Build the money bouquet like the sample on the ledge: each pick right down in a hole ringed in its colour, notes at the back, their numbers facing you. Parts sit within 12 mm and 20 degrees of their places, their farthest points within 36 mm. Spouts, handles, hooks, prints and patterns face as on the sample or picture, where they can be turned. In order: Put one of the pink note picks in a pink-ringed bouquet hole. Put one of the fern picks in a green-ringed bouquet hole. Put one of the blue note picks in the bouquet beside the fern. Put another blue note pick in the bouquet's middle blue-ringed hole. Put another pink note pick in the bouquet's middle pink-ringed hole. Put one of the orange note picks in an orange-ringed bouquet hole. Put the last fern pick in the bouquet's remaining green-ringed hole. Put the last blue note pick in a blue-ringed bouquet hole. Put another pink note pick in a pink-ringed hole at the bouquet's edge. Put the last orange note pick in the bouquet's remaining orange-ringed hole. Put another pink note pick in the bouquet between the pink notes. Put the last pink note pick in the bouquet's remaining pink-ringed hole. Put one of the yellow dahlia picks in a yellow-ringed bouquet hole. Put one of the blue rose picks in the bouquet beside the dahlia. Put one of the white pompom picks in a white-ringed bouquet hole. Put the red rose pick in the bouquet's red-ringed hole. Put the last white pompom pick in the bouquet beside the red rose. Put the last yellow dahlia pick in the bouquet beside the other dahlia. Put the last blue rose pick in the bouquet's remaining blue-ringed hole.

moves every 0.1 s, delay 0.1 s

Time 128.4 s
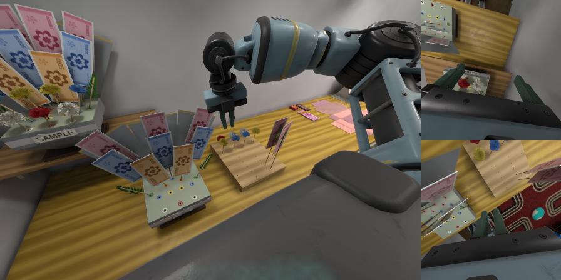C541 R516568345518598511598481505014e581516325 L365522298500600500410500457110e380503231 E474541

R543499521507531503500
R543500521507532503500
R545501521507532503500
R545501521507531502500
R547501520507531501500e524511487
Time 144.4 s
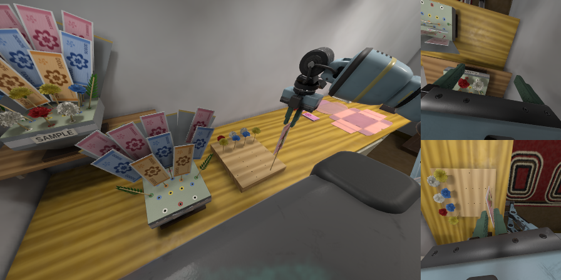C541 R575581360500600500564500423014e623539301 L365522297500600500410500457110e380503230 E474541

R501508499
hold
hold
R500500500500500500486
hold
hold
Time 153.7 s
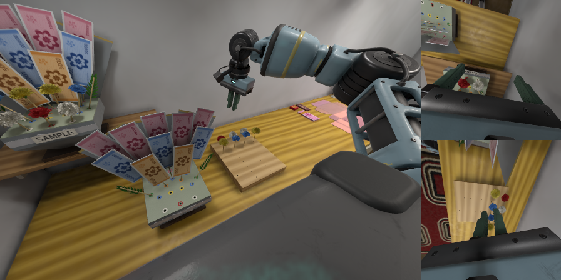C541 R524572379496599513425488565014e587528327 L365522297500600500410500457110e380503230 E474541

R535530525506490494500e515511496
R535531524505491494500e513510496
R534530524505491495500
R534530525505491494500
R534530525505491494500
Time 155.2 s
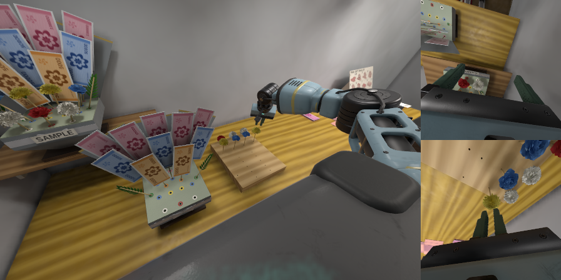C541 R566612410511594533405500532014e595545326 L365522297500600500410500457110e380503231 E474541

hold
R501506502500500500540
R502512504500500500540
R502516505499500500540e492503504
R502517506500500500538
R501517506
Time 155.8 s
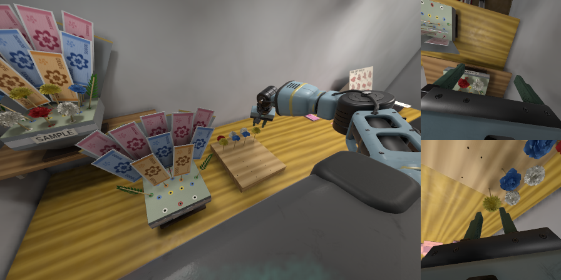C541 R567618412511594532405500532052e592547327 L365522297500600500410500457110e380503231 E474541

R502518506
R502520507
R502521507
R502518507
R502514505
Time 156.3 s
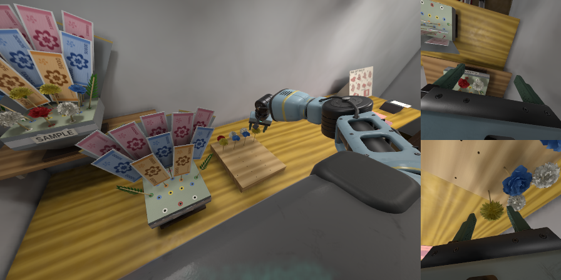C541 R568627415511594533405500532068e588552329 L365522297500600500410500457110e380503230 E474541

R501508502
hold
hold
R501500500500500500495
hold
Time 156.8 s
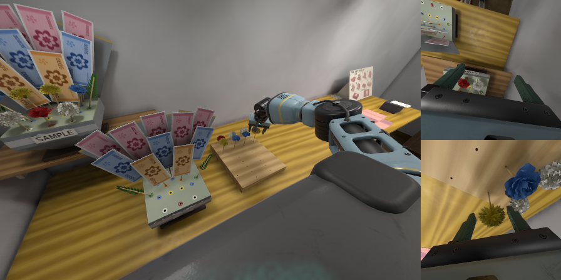C541 R568631417511594533405500532068e586555330 L365522297500600500410500457110e380503231 E474541

R500500500500500500495
R500500500500500500495
hold
R500500500500500500495
hold
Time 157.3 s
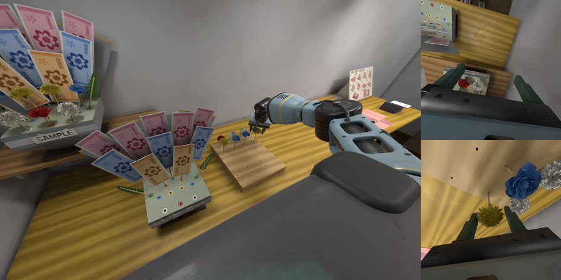C541 R568631417511594533405500532055e586555330 L365522297500600500410500457110e380503230 E474541

R500500500500500500495
hold
R500500500500500500495
R500500500500500500504
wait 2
R501497500
R501494500
R501490500
R500487499
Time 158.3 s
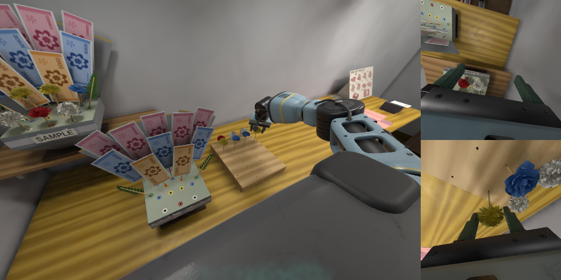C541 R569629417511594533405500532055e586554330 L365522297500600500410500457110e380503230 E474541

R500482500
R500479500
R500478499
R499478497
R495477492500499500500
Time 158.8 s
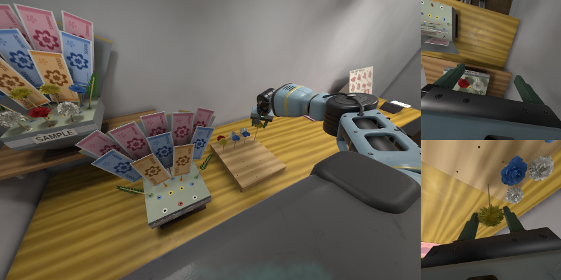C541 R569619416511594533405500532055e589549329 L365522297500600500410500457110e380503230 E474541

R491478484500497499500
R485479472500495499500
R479480463500494499500
R474482458500493499500
R471485458500493499500e515490489
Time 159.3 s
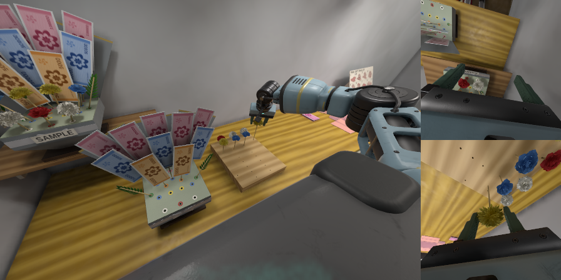C541 R559606400509593535403501523055e601542322 L365522297500600500410500457110e380503231 E474541

R469487459500492499500
R467488459500492499500
R466489458500492499500
R466489459500492499500
R466489459500493499500
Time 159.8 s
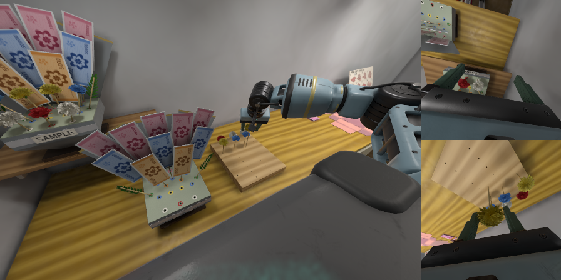C541 R543599380506592538401503510055e605539319 L365522297500600500410500457110e380503231 E474541

R465490460500493499500e490490506
R464490461500492499500e486488508
R464490460500492499500e483490509
R464489460500492499500e480488510
R464491461500492499500
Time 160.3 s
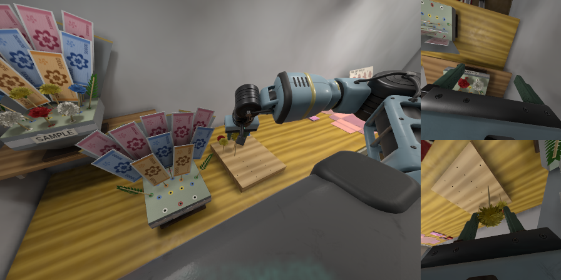C541 R524593358502592540400505495055e599535323 L365522297500600500410500457110e380503231 E474541

R463492462500492499500
R461491464500493499500
R459493466500493499500
R458495467500492498500e452485511
R457495469499492498500e448484507
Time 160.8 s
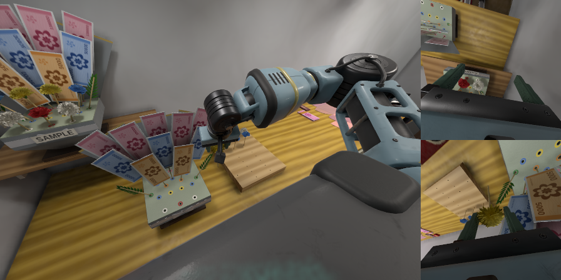C541 R500589336499591541403508479055e574526331 L365522297500600500410500457110e380503231 E474541

R454496471499493498500
R453497473500493498500
R452499475500493498500
R452500477499493499500
R453502479499493499500
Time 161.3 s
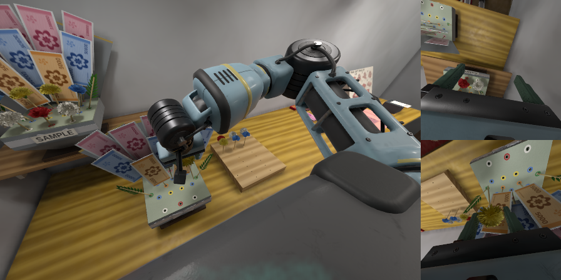C541 R476587322497592540406511467055e549522331 L365522297500600500410500457110e380503231 E474541

R457505484500494498500
R464507489500495498500
R474509495499496499500e476503493
R483510499
R490510501500499500500
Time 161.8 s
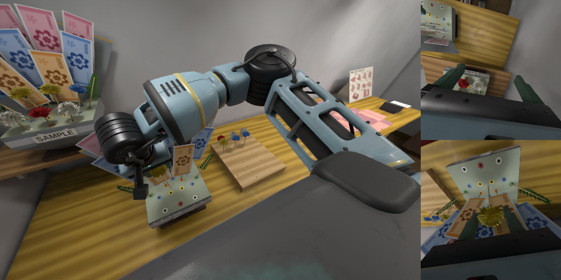C541 R456591315497593538410514459055e526525327 L365522297500600500410500457110e380503231 E474541

R495511501500499500500
R498508501
hold
hold
hold
R501503500
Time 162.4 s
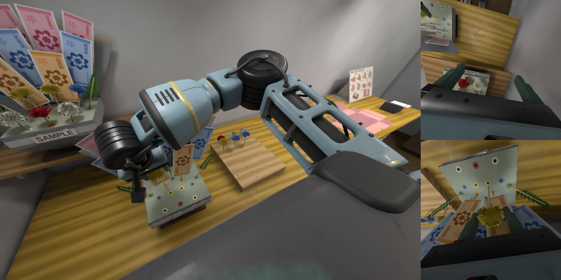C541 R455595316496593538410514458055e524527327 L365522297500600500410500457110e380503231 E474541

R501507501
R501510501
R501510501
R501510501
R501510500
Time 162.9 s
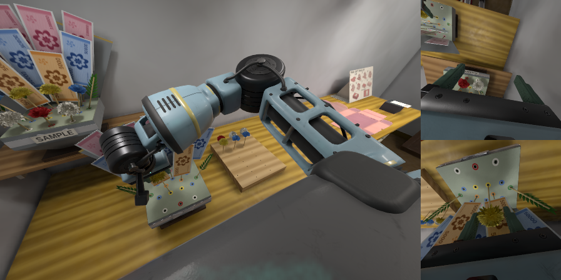C541 R455599316496593538410514458055e524529327 L365522297500600500410500457110e380503231 E474541

R502511500
R502513501
R502515502
R502516502
R503517501
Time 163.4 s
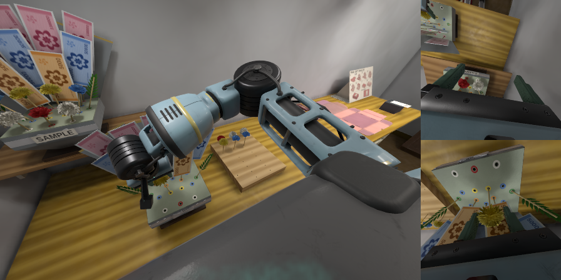C541 R456605317496593538410514458055e524533328 L365522297500600500410500457110e380503231 E474541

R503516501
R502511501
hold
hold
R501503500499500500510
R500500499499500500505
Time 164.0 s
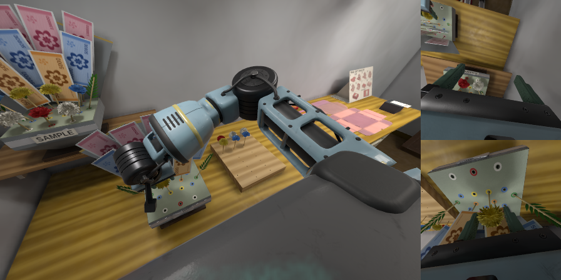C541 R456609317496592538410514458055e524535328 L365522297500600500410500457110e380503231 E474541

R500492496
R501481493
R502479492
R503480493
R506482496500501500500
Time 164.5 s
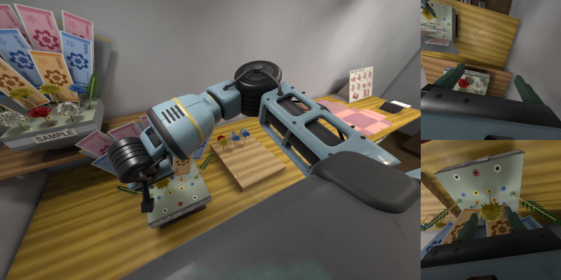C541 R457603314496593537410513458060e524531328 L365522297500600500410500457110e380503231 E474541

R510482499500502501500
R518482502499504501500
R527482507499505502500
R537484514499506502500
R545487520499507502500
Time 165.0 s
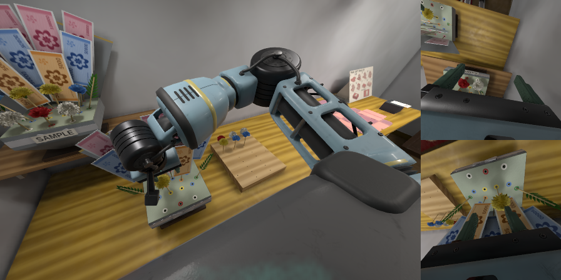C541 R465593314496593537408511462060e534525329 L365522297500600500410500457110e380503231 E474541

R548491524499508502500
R547495526500508502500e556499502
R546497527500508502500e556501498
R546499528499508502500e556506495
R546502529499509502500e555510493
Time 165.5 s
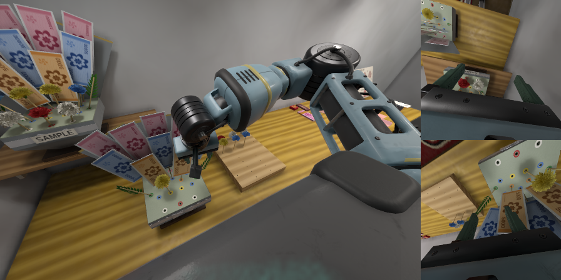C541 R493588329497593537403506477060e570525331 L365522297500600500410500457110e380503231 E474541

R545503532500509502500e551511489
R542505534500509501500
R539509536500509501500
R536514539499509501500
R532515542500510502500
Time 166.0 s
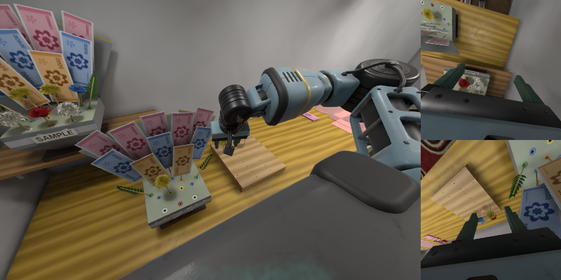C541 R515591346500593536400503493060e591531326 L365522297500600500410500457110e380503231 E474541

R529516542500510501500
R527517543500509501500
R525519544500509501500e503507499
R524520545500509500500e498505502
R523521545501509500500e495507504
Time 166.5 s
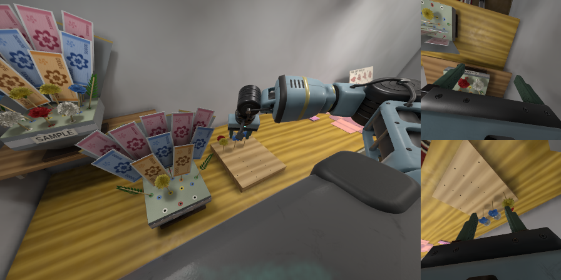C541 R532601372505594534401500513060e599539323 L365522297500600500410500457110e380503231 E474541

R522522544501509500500
R522522544501509500500
R521522543501508500500
R519522538500506500500
R515521531500505501500
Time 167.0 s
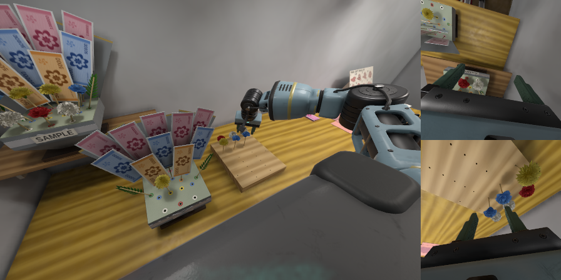C541 R544612394510594533404500528060e595543326 L365522297500600500410500457110e380503230 E474541

R511518523
R508513515501501500500
R504507508
hold
hold
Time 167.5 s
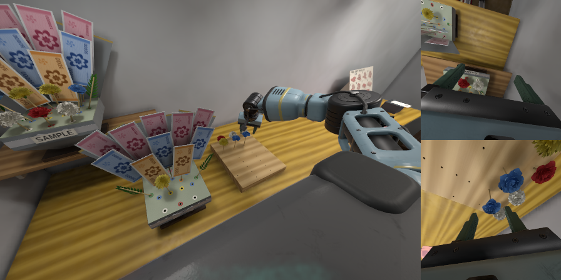C541 R551621405511594532405500532060e589548328 L365522297500600500410500457110e380503230 E474541

hold
R501506502
R501512504
R502517506
R502519507
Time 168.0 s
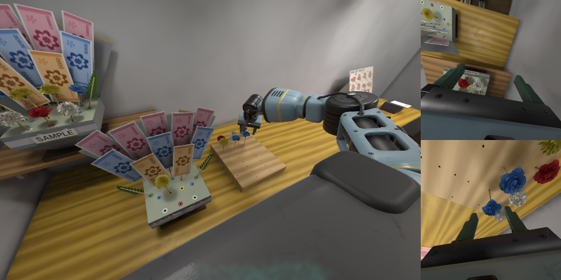C541 R551624406511594533405500532060e587550329 L365522297500600500410500457110e380503230 E474541

R502518506
R501514504
R501508503
hold
hold
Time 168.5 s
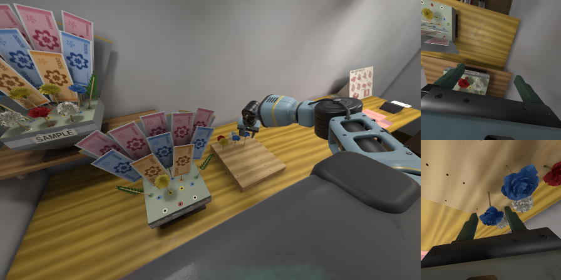C541 R552632408511594532405500532060e585553330 L365522297500600500410500457110e380503230 E474541

hold
R500500500500500500495
hold
R500500500500500500495
hold
R500500500500500500495
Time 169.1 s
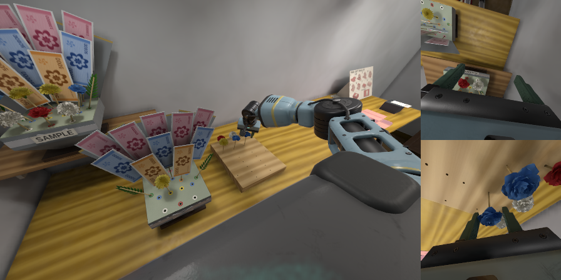C541 R552632408511594533405500532050e585553330 L365522297500600500410500457110e380503230 E474541

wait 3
R500500500500500500495
hold
R500500500500500500504
hold
hold
R500496500
R499493500
R500489500
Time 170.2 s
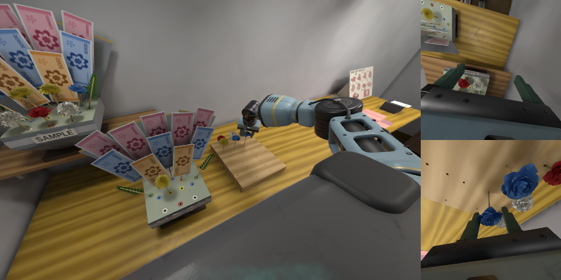C541 R552630408511594533405500532048e585553330 L365522297500600500410500457110e380503230 E474541

R500486500
R500482500e503489499
R499479500
R500478499
R499478497
